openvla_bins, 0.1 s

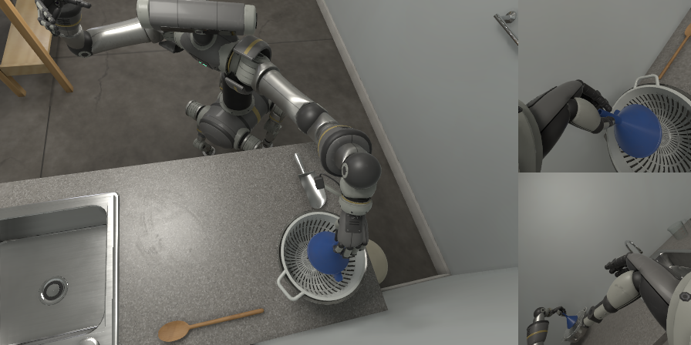R -453 -381 662, 86 49 -12, -48 72 -50, 81, tips 13 -10 103, 18 89 104, 3 90 105, -11 90 102, -24 88 86. L 188 168 659, 2 50 86, 8 -86 50, 8, tips 13 -29 104, 18 -50 105, 3 -51 105, -10 -46 102, -23 -48 92. Camera 908, 9 -43 -90

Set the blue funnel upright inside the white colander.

128 128 128 128 128 128 255 128 128 128 128 128 128 128 128 128 128 128 128 128 128 128 127 131 135 129 127 129 0 128 128 128 128 128 128 128 128 128 128 128 128 128 128 128
